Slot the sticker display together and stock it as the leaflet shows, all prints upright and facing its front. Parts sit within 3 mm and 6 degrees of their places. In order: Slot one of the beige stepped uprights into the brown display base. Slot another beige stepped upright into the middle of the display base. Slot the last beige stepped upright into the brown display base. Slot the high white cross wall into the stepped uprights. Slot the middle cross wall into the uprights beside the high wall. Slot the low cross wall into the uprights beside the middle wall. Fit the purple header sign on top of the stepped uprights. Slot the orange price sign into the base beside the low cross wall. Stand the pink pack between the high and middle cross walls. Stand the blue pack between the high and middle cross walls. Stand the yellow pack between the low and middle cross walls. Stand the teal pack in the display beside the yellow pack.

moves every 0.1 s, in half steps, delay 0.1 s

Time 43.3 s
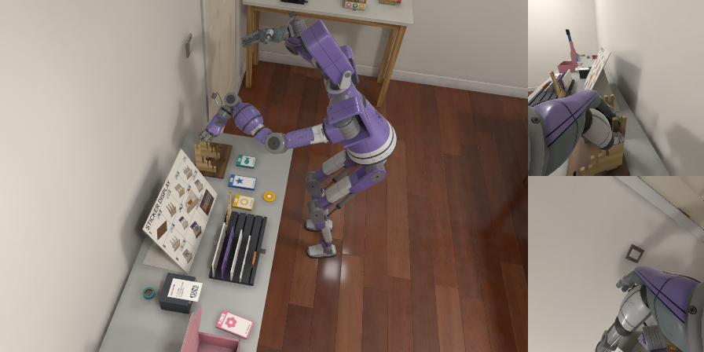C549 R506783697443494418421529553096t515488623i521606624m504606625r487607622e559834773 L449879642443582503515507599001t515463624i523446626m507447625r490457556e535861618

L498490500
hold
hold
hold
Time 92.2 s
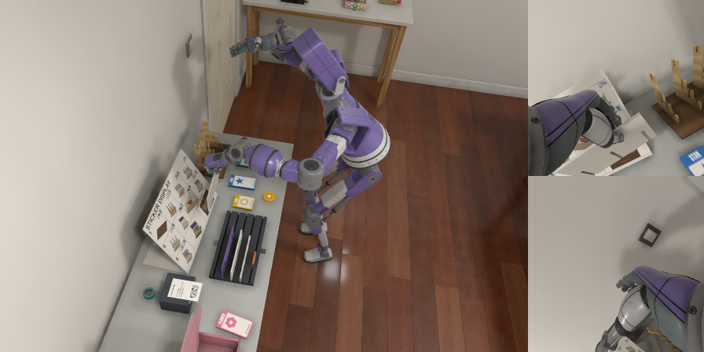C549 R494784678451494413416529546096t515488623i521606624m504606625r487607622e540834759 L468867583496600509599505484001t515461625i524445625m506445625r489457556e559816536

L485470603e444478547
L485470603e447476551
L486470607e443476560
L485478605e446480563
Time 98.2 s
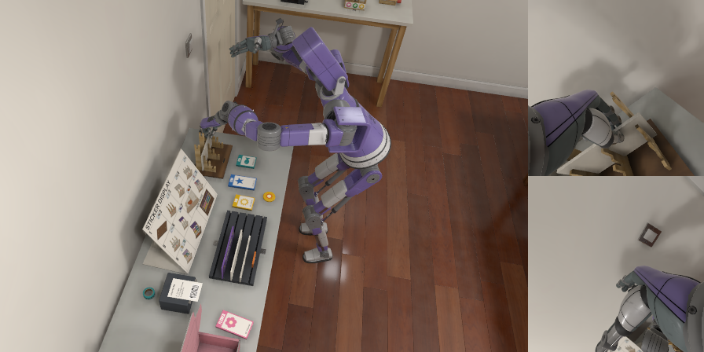C549 R494783678451494413416529546096t515488623i521606624m504606625r487607622e540834759 L456886653495600499598505483001t515461625i524445626m507445625r489457556e523821587

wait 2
L500498500t501493498i499503499m499504498
L500496500t499500500i500501500m500501500
Lt500501500i500499500m500499500
Lt500501500i500498500m500498500
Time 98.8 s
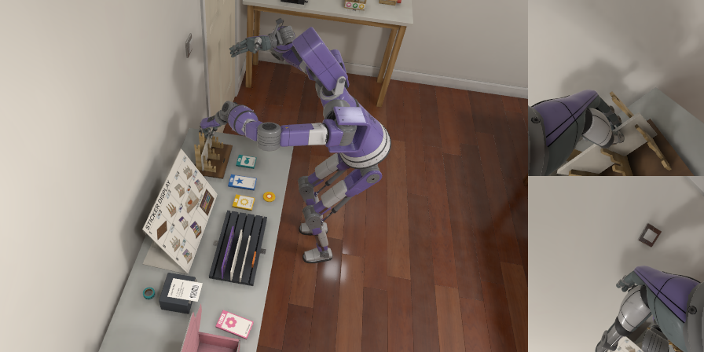C549 R494783678451494413416529545096t515488623i521606624m504606625r487607622e540834759 L456886653495600498598505483003t515462625i524444626m507445626r489457556e523821587

Lt500501500i500497500m500497500
L500496500t500502500i500497500m500497500
L502480500t500506500i500494500m500494500r500501504
L502460501t500505499r500501505e503470497
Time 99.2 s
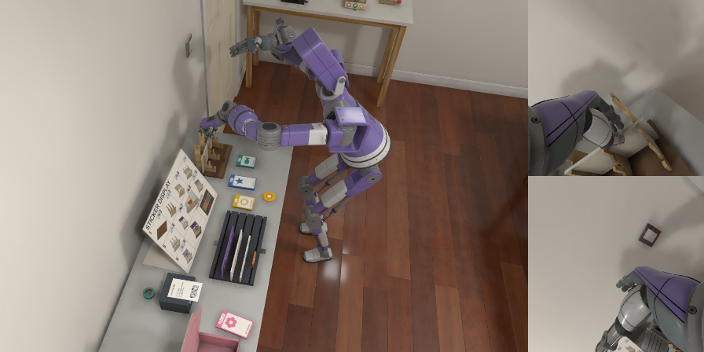C549 R494783678451494413416529545096t515488623i521606624m504606625r487607622e540834759 L456885653495600498598505483008t515464625i524442626m507442626r489457556e523821587

L504446501i500497499r500501505
L504446501r501501505
L502452500r501501505
L500458502m500501500
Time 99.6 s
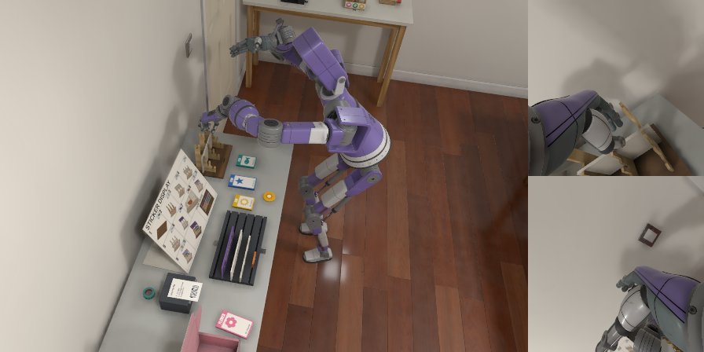C549 R494783678451494413416529545096t515488623i521606624m504606625r487607622e540834759 L456876653495600498598505483017t515469624i524437625m507437626r490459562e524815586

L500474500r500501502
L500488500
hold
hold
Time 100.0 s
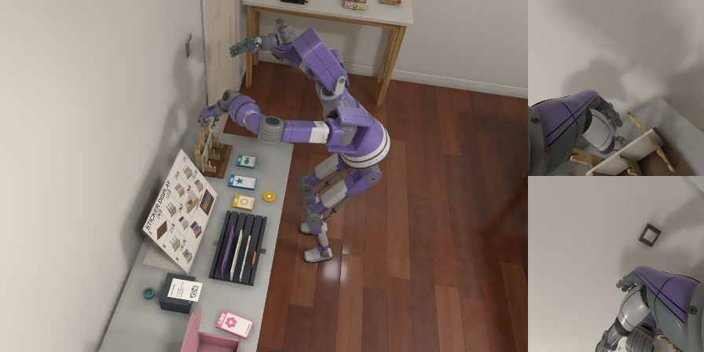C549 R494783678451494413416529545096t515488623i521606624m504606625r487607622e540834759 L457870653495600498598505483017t515469624i524437625m507438626r490460566e524812586

hold
L530500480500500502500m500499500
L558500459
L573500436e528484416
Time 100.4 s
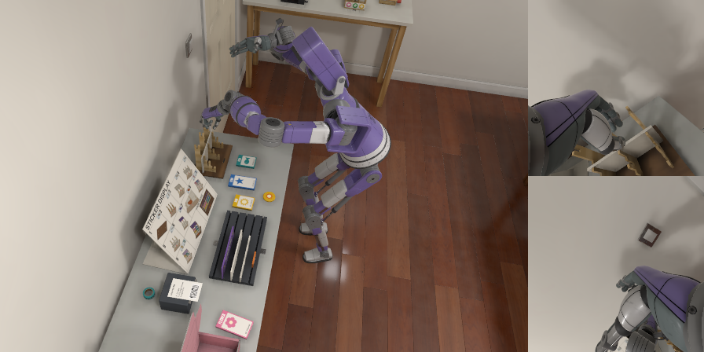C549 R494784678451494413416529545096t515488623i521606624m504606625r487607622e540834759 L460870650494600499598505483017t515469624i524437625m507437626r490460566e525811584

L574500426e539484410
L571502414500500500500e548486405
L563502408
L553502398
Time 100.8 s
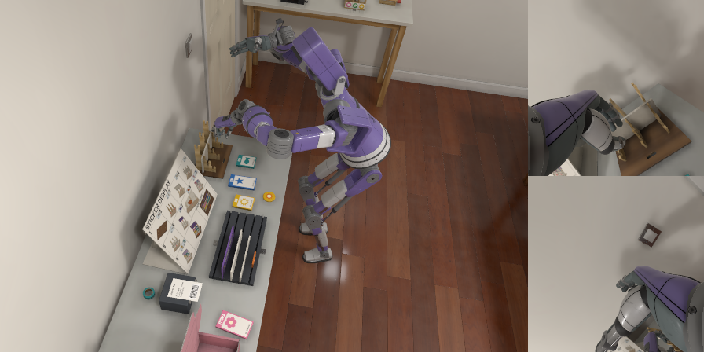C549 R494784678451494413416529545096t515488623i521606624m504606625r487607622e540834759 L475870635493600499598507483017t515469624i524437625m507437626r490460566e533809566

L541500395500500500500
L533502395e577504414
L528500392502500500500e585504421
L526500390
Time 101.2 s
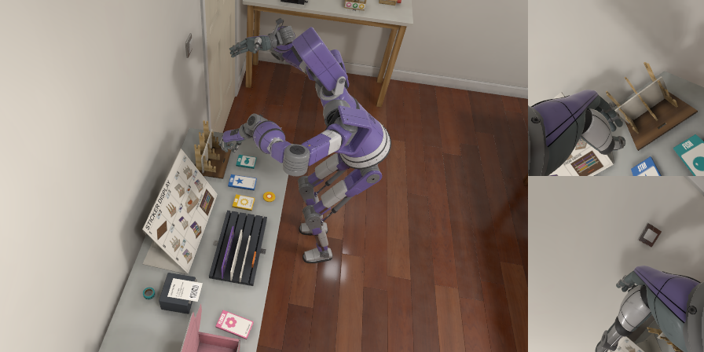C549 R494783678451494413416529545096t515488623i521606624m504606625r487607622e540834759 L484870613492600499598507483017t515469624i524437625m507437626r490460566e547810547

L526502390500500500500
L524500391
L524500393500500502500
L524500393e593520462
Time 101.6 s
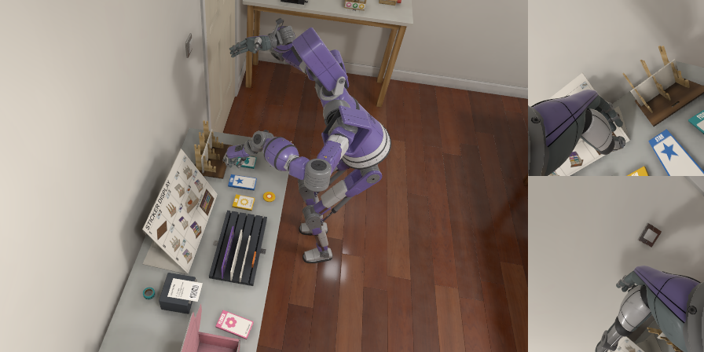C549 R494783678451494413416529545096t515488623i521606624m504606625r487607622e540834759 L489870590492600500598508483017t515469624i524437625m507437626r490460566e567814533

L524502393e589520469
L524500393e585524478
L524502393500500500500e579526484
L524500391500500502500
